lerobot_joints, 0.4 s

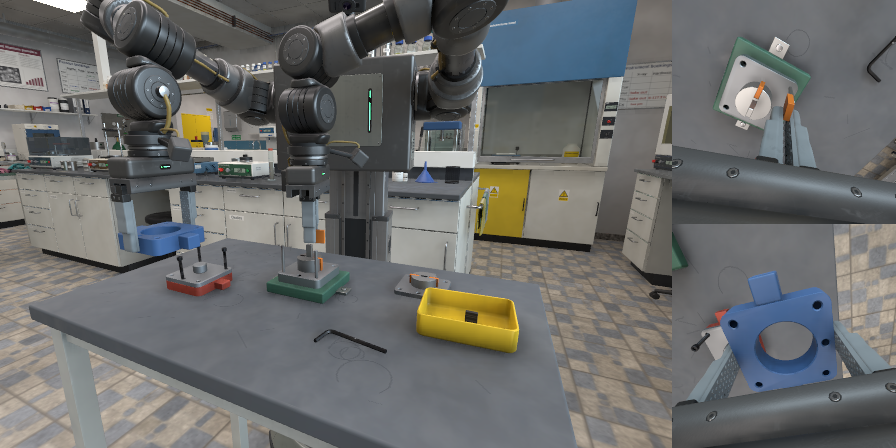R joints 111 16 -122 91 -64 19 -96, 568 -169 130, 0 0 -100, 98 -17 0, 92. L joints 106 4 -109 108 -69 9 108, 448 34 113, 1 0 -100, 100 8 1, 5. Torso joints 757. Camera 987 234 267, -94 -27 -23, -27 96 0
{"right_j1.pos": 110.9, "right_j2.pos": 16.4, "right_j3.pos": -122.2, "right_j4.pos": 91.1, "right_j5.pos": -63.7, "right_j6.pos": 19.4, "right_j7.pos": -96.5, "right_grip.pos": 83, "left_j1.pos": 105.7, "left_j2.pos": 3.9, "left_j3.pos": -108.5, "left_j4.pos": 107.8, "left_j5.pos": -69.1, "left_j6.pos": 9.4, "left_j7.pos": 107.9, "left_grip.pos": 4, "t1.pos": 757.5}

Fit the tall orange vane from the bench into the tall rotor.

{"right_j1.pos": 111.2, "right_j2.pos": 16.3, "right_j3.pos": -122.0, "right_j4.pos": 91.2, "right_j5.pos": -63.9, "right_j6.pos": 19.6, "right_j7.pos": -96.3, "right_grip.pos": 74, "left_j1.pos": 103.9, "left_j2.pos": -4.1, "left_j3.pos": -108.5, "left_j4.pos": 108.6, "left_j5.pos": -66.9, "left_j6.pos": 6.8, "left_j7.pos": 103.9, "left_grip.pos": 0, "t1.pos": 757.8}
